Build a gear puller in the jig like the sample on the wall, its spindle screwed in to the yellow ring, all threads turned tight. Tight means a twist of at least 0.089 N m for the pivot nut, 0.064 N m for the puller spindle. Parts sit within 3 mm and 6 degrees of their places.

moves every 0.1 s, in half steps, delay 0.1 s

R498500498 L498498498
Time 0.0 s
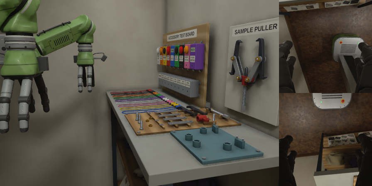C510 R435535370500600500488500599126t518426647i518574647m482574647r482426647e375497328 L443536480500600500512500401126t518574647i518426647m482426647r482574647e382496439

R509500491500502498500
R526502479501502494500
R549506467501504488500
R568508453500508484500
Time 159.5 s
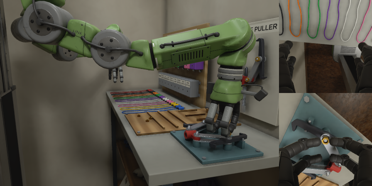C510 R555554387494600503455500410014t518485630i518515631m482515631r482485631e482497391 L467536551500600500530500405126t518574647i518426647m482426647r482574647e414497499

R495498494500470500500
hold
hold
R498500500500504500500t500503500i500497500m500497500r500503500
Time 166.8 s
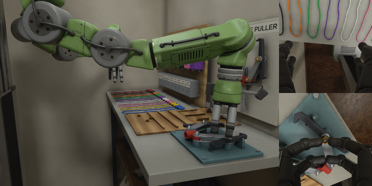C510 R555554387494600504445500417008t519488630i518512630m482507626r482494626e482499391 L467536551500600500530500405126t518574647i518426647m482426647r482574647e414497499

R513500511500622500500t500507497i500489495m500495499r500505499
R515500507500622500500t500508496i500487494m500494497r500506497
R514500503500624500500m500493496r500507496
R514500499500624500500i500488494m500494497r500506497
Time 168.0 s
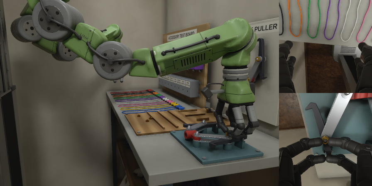C510 R564554385507600500505500600007t519488630i518512631m482508629r482492629e484505391 L467536551500600500530500405126t518574647i518426647m482426647r482574647e414497499

R490502485498624500500
R487502487500624500500
R483502490500622500500i500495498m500499500r500501500
R481502492500622500500m500499499r500501499
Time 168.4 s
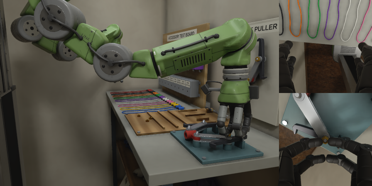C510 R562554381504600495580500560007t519488630i518512631m482508629r482492629e484506391 L467536551500600500530500405126t518574647i518426647m482426647r482574647e414497499

R480502496498624500500
R480502500498624500500
R480502502500622500500
R480502506500624500500
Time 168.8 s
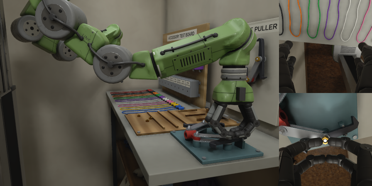C510 R558554381499600493597500478007t519488630i518512631m482507628r482493628e484507391 L467536551500600500530500405126t518574647i518426647m482426647r482574647e414497499

R483502510500616502500
R489502507500574502500
R494502503500530500500
hold
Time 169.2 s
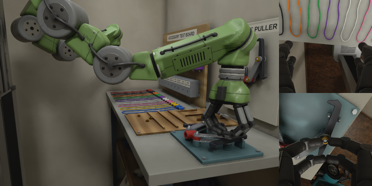C510 R556554382495600496564500423007t519488630i518512631m482507628r482493628e484508391 L467536551500600500530500405126t518574647i518426647m482426647r482574647e414497499

hold
R498502500500496502500i500496498
R498502498500486502500t500501500i500498500
R504502496500446500500t500499500i500501500m500501500r500499500
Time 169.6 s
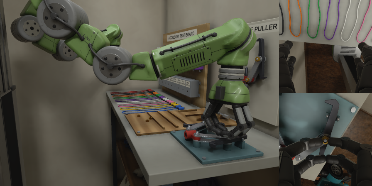C510 R556554382495600496564500423007t519488630i518512631m482507628r482493628e484508391 L467536551500600500530500405126t518574647i518426647m482426647r482574647e414497499

R509502491500404500500t500498500m500502500r500498500
R513500493498380500500t500497500i500502500m500503500r500497500
R514500495498376500500t500497500i500503500m500503500r500497500
R514498499500378500500i500503500
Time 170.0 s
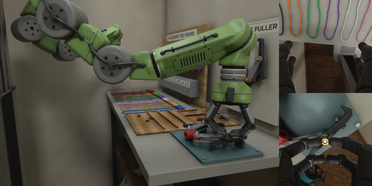C510 R558555381498600493598500479012t519486630i518514631m482510628r482490628e484507391 L467536551500600500530500405126t518574647i518426647m482426647r482574647e414497499

R514498503500378500500i500501500m500503501r500497501
R515498507500376500500m500503501r500496501
R513498509500378500500m500503502r500497502
R511496513500378500500r500498501
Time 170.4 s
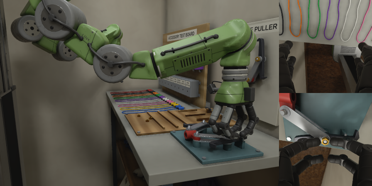C510 R562555381504600494579501561015t519484630i518515631m482513629r482487629e484506391 L467536551500600500530500405126t518574647i518426647m482426647r482574647e414497499

R508498515500378500500m500502501
R504498518502376500500
R498500516502378500500r500499500
R496498517502378498500
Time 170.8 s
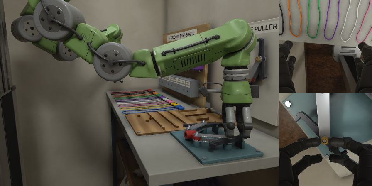C510 R564555385506600500504500600015t519484630i518515631m482515630r482486630e484505391 L467536551500600500530500405126t518574647i518426647m482426647r482574647e414497499

R492498517500378498500
R487498515500376500500
R485498512500376500500
R483498510500378500500
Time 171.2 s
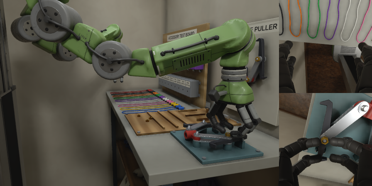C510 R562555388504600505426500567015t519484630i518515631m482515630r482485630e483504391 L467536551500600500530500405126t518574647i518426647m482426647r482574647e414497499

R482500506500378500500
R482498502500376500500
R480498498500376500500
R481498494500378500500
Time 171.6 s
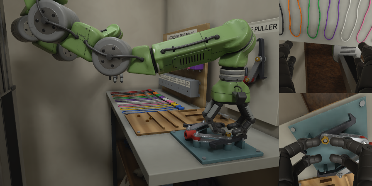C510 R559555389499600507401500486015t519484630i518515631m482515630r482485630e483501391 L467536551500600500530500405126t518574647i518426647m482426647r482574647e414497499

R483498492502378500500
R485498487502378500500
R487498487500384500500
R491500491500424500500
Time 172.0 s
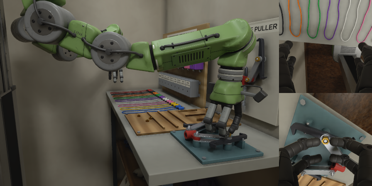C510 R555555387494600504446500416015t519484630i518515631m482515630r482485630e482498391 L467536551500600500530500405126t518574647i518426647m482426647r482574647e414497499

hold
hold
hold
R498498500500502500500t500505500i500495500m500495500r500504500
R498498500500506500500
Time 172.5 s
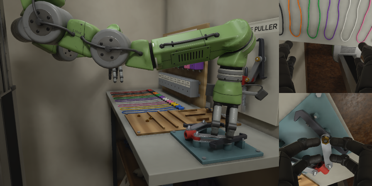C510 R555555386493600503467500406014t519485630i518515631m482515630r482485630e482498391 L467536551500600500530500405126t518574647i518426647m482426647r482574647e414497499

R498498502500512500500t500502500i500498500m500499500r500502500
R500498504500524500500t500501498i500495497m500497498r500503498
R503500508500560500500
R507500511500598500500t500503498i500494497m500496498r500504498
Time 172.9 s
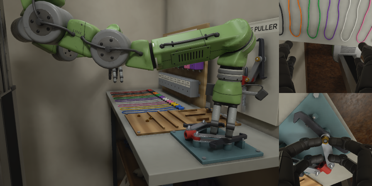C510 R555555387493600503454500411009t519487630i518512631m482511629r482489629e482498391 L467536551500600500530500405126t518574647i518426647m482426647r482574647e414497499

R511498511500618500500t500503499
R513498509500620500500m500498499
R515500505498620500500t500504499i500493496m500497499r500502499
R514500503498622500500t500505498i500492496m500497499r500503499
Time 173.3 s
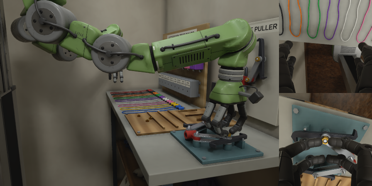C510 R558555389498600507404500472008t519488630i518512631m482508628r482492628e483502391 L467536551500600500530500405126t518574647i518426647m482426647r482574647e414497499

R514500499500622500500t500506498i500491496m500496499r500504499
R514500495500620500500i500490494m500496498r500504498
R513500491500620500500t500507497i500489494m500496498r500505498
R511500489500622500500i500488494
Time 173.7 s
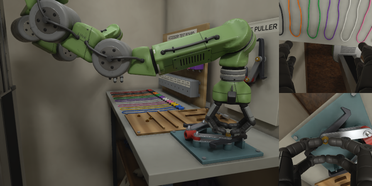C510 R562555388503600506416500555008t519488630i518512631m482506628r482493628e483504391 L467536551500600500530500405126t518574647i518426647m482426647r482574647e414497499

R507500487500622500500t500506498i500490495m500497499r500503499
R504500483500622500500t500505498i500491495m500498499r500502499
R500500484500622500500t500504499i500492496m500499500r500501500
R496500482500622500500t500503498i500493496m500501500r500499500
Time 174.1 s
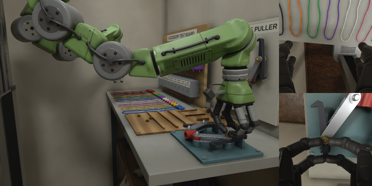C510 R564555385507600501487500599008t519488630i518512631m482506628r482493628e484505391 L467536551500600500530500405126t518574647i518426647m482426647r482574647e414497499

R492502485500620500500t500503499i500494497
R490502485500620500500i500495497m500501500r500499500
R487500487498620500500
R485500489498622500500i500494497m500499500
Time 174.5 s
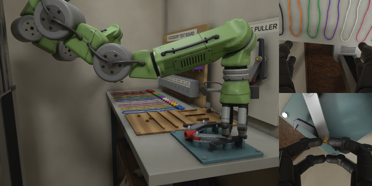C510 R562555382505600496566500575008t519488630i518512631m482508629r482492628e484506391 L467536551500600500530500405126t518574647i518426647m482426647r482574647e414497499

R483502494500622500500r500501500
R482502496500622500500
R480502500500620500500
R480502504498620500500
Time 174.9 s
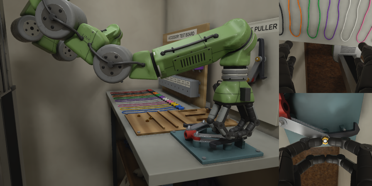C510 R559555380500600493600500498008t519488631i518512631m482507629r482492629e484507391 L467536551500600500530500405126t518574647i518426647m482426647r482574647e414497499

R481502508500622500500
R483500510500614500500
R489500507500574502500
hold
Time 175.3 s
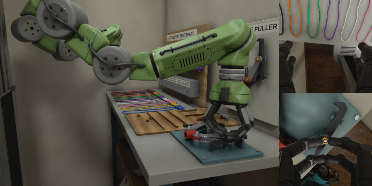C510 R556555382495600495567500426008t519488631i518512631m482507629r482492629e484508391 L467536551500600500530500405126t518574647i518426647m482426647r482574647e414497499

hold
R498502500500500500500i500495497m500501500r500499500
hold
hold
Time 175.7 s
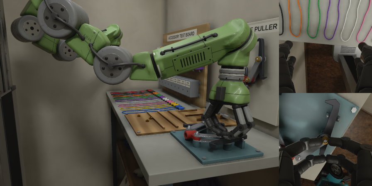C510 R556555382495600496563500422008t519488631i518512631m482508629r482492629e484508391 L467536551500600500530500405126t518574647i518426647m482426647r482574647e414497499

R498500498500496500500t500502499i500496498
R498500498500486500500t500501500i500498500
R504500496500450500500t500499500i500501500
R509500493500410500500t500498500m500501500r500499500
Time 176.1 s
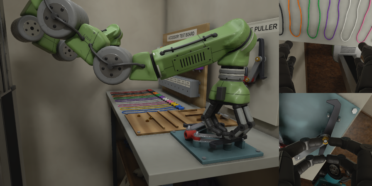C510 R556555382495600495573500432008t519488630i518512631m482508629r482492629e484508391 L467536551500600500530500405126t518574647i518426647m482426647r482574647e414497499

R511500493500386500500t500497500i500502500m500502500r500498500
R514500495500380500500t500497500i500503500m500503500r500497500
R516498498500382498500i500503500m500503500r500497500
R516498500500382498500m500503500r500497500
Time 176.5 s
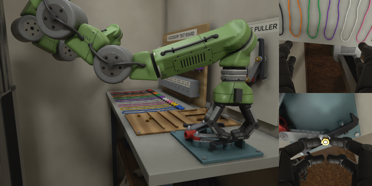C510 R560555381500600493600500507015t519485630i518516631m482511629r482489629e484507391 L467536551500600500530500405126t518574647i518426647m482426647r482574647e414497499

R513498505500382500500i500500499m500503501r500497501
R511498509500382500500m500503501
R511498511500382498500i500499500m500503501r500498501
R509498513500382498500m500502501r500498501
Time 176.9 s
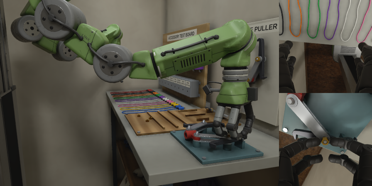C510 R563555382505600496561500579015t519484630i518516630m482514630r482486630e483506391 L467536551500600500530500405126t518574647i518426647m482426647r482574647e414497499

R504498516500384500500
R502498518500384500500
R498498516500382500500
R494498517500382500500
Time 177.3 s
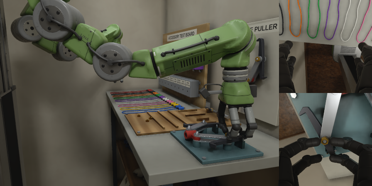C510 R564555386507600501482500598015t519484630i518515631m482515630r482485630e483505391 L467536551500600500530500405126t518574647i518426647m482426647r482574647e414497499

R489498515500384500500
R487500513500382500500
R485498510502382500500
R483498508502382500500
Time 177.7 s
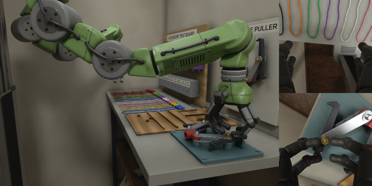C510 R561555389503600506415500553015t519484630i518515631m482515630r482485630e483504391 L467536551500600500530500405126t518574647i518426647m482426647r482574647e414497499

R482498506500382500500
R482498502500382500500
R482498498500382500500
R481498494500382500500
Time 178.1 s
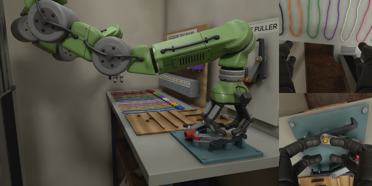C510 R558555389498600507404500472015t519484630i518515631m482515630r482485630e483501391 L467536551500600500530500405126t518574647i518426647m482426647r482574647e414497499

R483498492500382500500
R485500487500382500500
R488498485502382500500
R490498485502390500500
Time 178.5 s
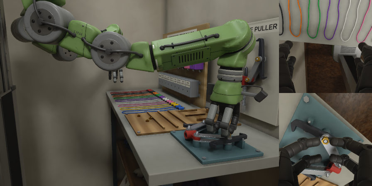C510 R555555387493600503456500410015t519484630i518515631m482515630r482485630e482498391 L467536551500600500530500405126t518574647i518426647m482426647r482574647e414497499

R495498490500430500500
R498498496500472500500
hold
hold
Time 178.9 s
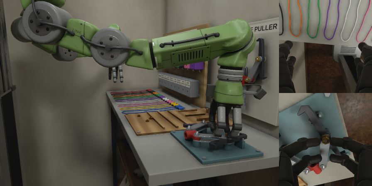C510 R555555386493600501486500401015t519484630i518515631m482515630r482485630e482497391 L467536551500600500530500405126t518574647i518426647m482426647r482574647e414497499

Rt500503500i500497500m500498500r500502500
R496500500500506498500t500505500i500495500m500495500r500505500
R496500502500512498500
R498498504500526500500t500502499i500495497m500496498r500504498
R501498508500562502500
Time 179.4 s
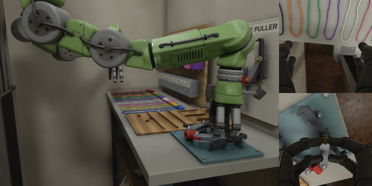C510 R555555386494600502481500402008t519488631i518513631m482511630r482489630e482498391 L467536551500600500530500405126t518574647i518426647m482426647r482574647e414497499

R505500514500598500500t499503498i500494497m500497498r500503498
R509500513500618500500
R511500513500622500500m500498499
R513500509500622500500t500504498i500493497m500498499r500502499
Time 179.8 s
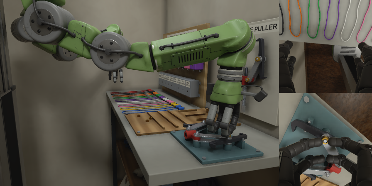C510 R556555388496600506422500437008t518488630i518512630m482508628r482492628e482501391 L467536551500600500530500405126t518574647i518426647m482426647r482574647e414497499

R515500507500622500500t500505498m500497499r500503499
R516500502500624500500t501506498i500491496m500496499r500504499
R516500498500624500500t500507497i500490495m500496498r500504498
R513502493500622500500i500489495m500495498r500505498
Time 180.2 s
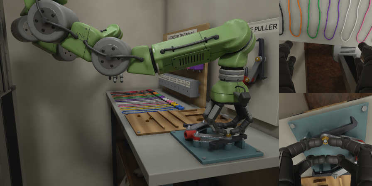C510 R560555389501600507402500519007t518489630i518512631m482506628r482493628e483503391 L467536551500600500530500405126t518574647i518426647m482426647r482574647e414497499

R511502491500622500500t500506497i500490496m500497499r500503499
R509502487500622500500t500505497i500492496m500499499r500501499
R507502485500624500500t500504498i500493497m500501500r500500499
R504502483500624500500t500503498i499495497r500499500
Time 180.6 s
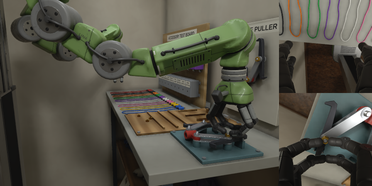C510 R563555387506600503451500587007t518489630i518512631m482506628r482493628e483505391 L467536551500600500530500405126t518574647i518426647m482426647r482574647e414497499

R500502482500622500500t500503499i499495498m500501501r500499501
R496502482500622500500i499495498
R492502483500624500500
R488502485500624500500i499495498m500499500
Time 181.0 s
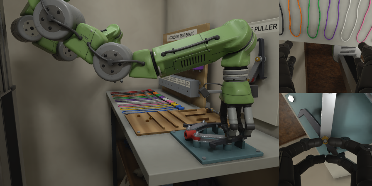C510 R563555383506600498535500594007t518488631i518512631m482508629r482492629e484506391 L467536551500600500530500405126t518574647i518426647m482426647r482574647e414497499

R485502487500622500500i499495498
R483502490498622500500i499495498
R481502494498624500500i499495498m500501500
R480502498500624500500i499496498
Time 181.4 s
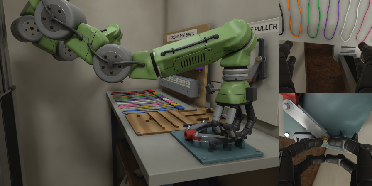C510 R561555381502600493594500534007t518488631i518512631m482507629r482492629e484507391 L467536550500600500530500405126t518574647i518426647m482426647r482574647e414497499

R480502502500622500500i499496498
R480502506500622500500i499496498
R483502508500616500500i499495498
R488502505500576502500t500503498i499495498m500499500
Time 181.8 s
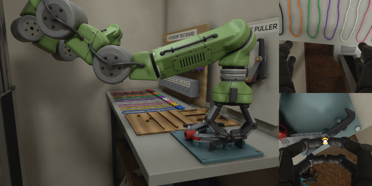C510 R557555381497600494587500450008t518488631i518512631m482508629r482492629e483508391 L467536550500600500530500405126t518574647i518426647m482426647r482574647e414497499

R494502503i499495498
Ri499495498
Ri499495498
Rt500503499i499496499
R496502500500498500500t500501500i500499500
R498502500500488500500t500499500i500501500m500501500r500499500
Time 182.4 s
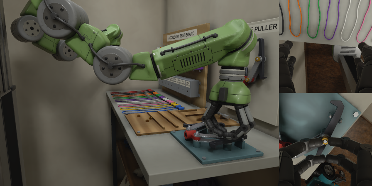C510 R556555382495600495573500431008t518488630i518512631m482507629r482492629e484508391 L467536551500600500530500405126t518574647i518426647m482426647r482574647e414497499

R504502496500450500500t500498500m500502500r500498500
R509500493498412500500t500497500i500502500m500503500r500497500
R512498495498390500500t500497500i500503500m500503500r500497500
R514498497500386500500i500503500m500503500
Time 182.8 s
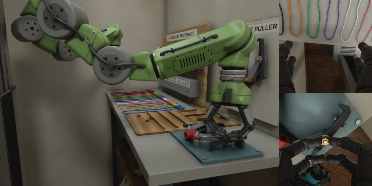C510 R558555381498600493594500467012t518486630i518514631m482510629r482490629e483507391 L467536551500600500530500405126t518574647i518426647m482426647r482574647e414497499

R514498501500386500500r500498500
R514498503500388500500i500500499m500503501r500497501
R513498507500388500500i500499500m500503501
R511498509500388500500m500503501r500498501
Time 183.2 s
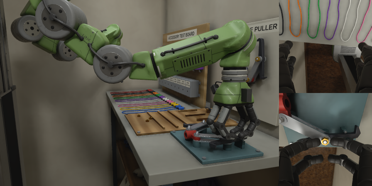C510 R561555381503600494589500545015t518484630i518516631m482513629r482487629e484506391 L467536551500600500530500405126t518574647i518426647m482426647r482574647e414497499

R507498511500386500500m500502501
R507498513502386500500r500499501
R504498516502386500500
R500498516500388498500
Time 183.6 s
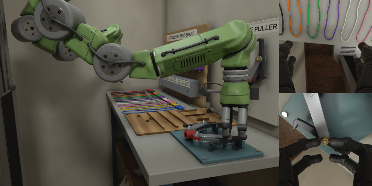C510 R563555384506600498529500596015t518484630i518515631m482515630r482486630e484506391 L467536551500600500530500405126t518574647i518426647m482426647r482574647e414497499

R496498517500388498500
R495498515500386500500
R491498515500386500500
R487498513500394500500
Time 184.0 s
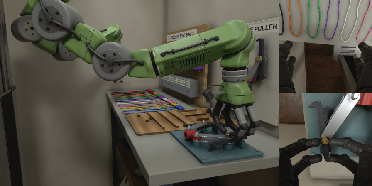C510 R563555387506600503451500587015t518484630i518515631m482515630r482485631e483505391 L467536551500600500530500405126t518574647i518426647m482426647r482574647e414497499

R491498507500432500500
R496498502500472500500
hold
hold
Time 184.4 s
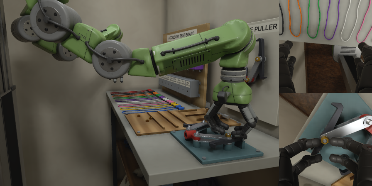C510 R562555389504600505420500560015t518484630i518515631m482515630r482485631e483504391 L467536551500600500530500405126t518574647i518426647m482426647r482574647e414497499

Rt500503500i500497500m500497500r500503500
Rt500505500i500495500m500495500r500505500
Rt500505500i500495500m500495500r500505500
Rt500501500i500494500m500495500r500505500
Rt500498500i500500499m500495500r500505500
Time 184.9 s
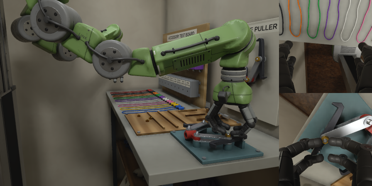C510 R562555388504600505420500560008t518488631i518512632m482510631r482490631e483504391 L467536551500600500530500405126t518574647i518426647m482426647r482574647e414497499

Rm500495500r500505500
Rt500504498i500493496m500496497r500505497
Ri500492497m500496497
Ri500492497r500504497
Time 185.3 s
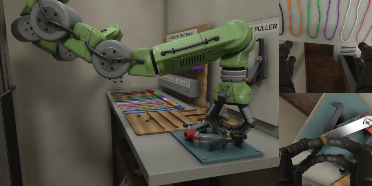C510 R562555389504600505420500560007t518488630i518511631m482507630r482494630e483504391 L467536551500600500530500405126t518574647i518426647m482426647r482574647e414497499

R498500498500504500500
R498500498500510500500
R500500496500524500500
R502500496500540500500t500504498
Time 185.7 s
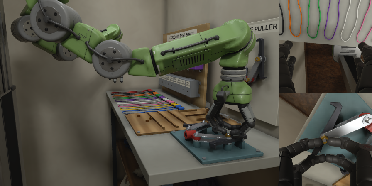C510 R562555388504600505425500567007t518487631i518511631m482506630r482494630e483504391 L467536551500600500530500405126t518574647i518426647m482426647r482574647e414497499

R503500492500564500500t500505498i500492496m500495498r500504498
R505500489500580500500i500491495m500495497r500505497
R503500488502582498500t501506497i500490495m500494496r500506496
R501500488500576498500i500489494m500493496r500507496
